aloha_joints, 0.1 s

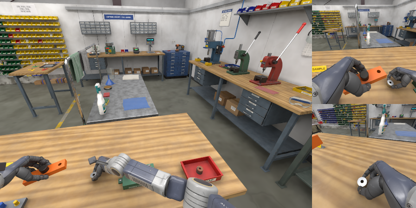R joints -7 55 -64 49 40 -33 61, 608 188 29, -6 60 -79, 100 9 0, 15, tips 15 25 124, 15 66 125, 6 44 66, -10 40 59, -21 40 53. L joints 67 41 -47 90 63 -68 13, 560 335 163, 25 -56 -79, -96 -23 -14, 34, tips 15 -21 124, 21 -71 126, 5 -70 125, -12 -69 122, -28 -69 109. Torso joints 646. Base. Camera 125 -16 654, 86 -18 -48, -21 -98 0
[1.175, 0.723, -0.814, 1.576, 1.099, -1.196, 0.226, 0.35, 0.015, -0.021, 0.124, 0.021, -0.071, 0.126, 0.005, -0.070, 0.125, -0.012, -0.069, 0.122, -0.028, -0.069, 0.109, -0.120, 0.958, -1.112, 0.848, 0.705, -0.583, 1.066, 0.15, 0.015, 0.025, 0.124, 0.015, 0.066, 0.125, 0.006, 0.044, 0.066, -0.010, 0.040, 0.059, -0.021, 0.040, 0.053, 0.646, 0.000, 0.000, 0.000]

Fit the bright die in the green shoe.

[1.177, 0.726, -0.813, 1.581, 1.101, -1.200, 0.230, 0.20, 0.018, -0.060, 0.109, 0.020, -0.050, 0.119, 0.005, -0.060, 0.122, -0.012, -0.065, 0.121, -0.027, -0.067, 0.109, -0.112, 0.961, -1.110, 0.867, 0.701, -0.600, 1.070, 0.01, 0.016, 0.042, 0.120, 0.017, 0.050, 0.120, 0.006, 0.044, 0.063, -0.010, 0.041, 0.057, -0.021, 0.041, 0.051, 0.646, 0.000, 0.000, 0.000]
